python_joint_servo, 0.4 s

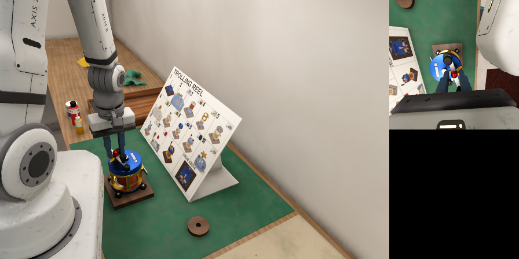R joints -62 21 146 0 13 135, 199 265 960, 0 0 -100, -96 -29 0, 24. Torso joints 605. Base. Camera 241 -365 1450, 23 80 -55, 97 -23 7
arm.servo_j([-1.087, 0.368, 2.544, 0.001, 0.229, 2.365])
arm.gripper.move(0.024)
torso.move(0.605)
base.move(0.000, 0.000, 0.000)

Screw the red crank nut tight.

arm.servo_j([-1.087, 0.369, 2.545, -0.003, 0.228, 1.427])
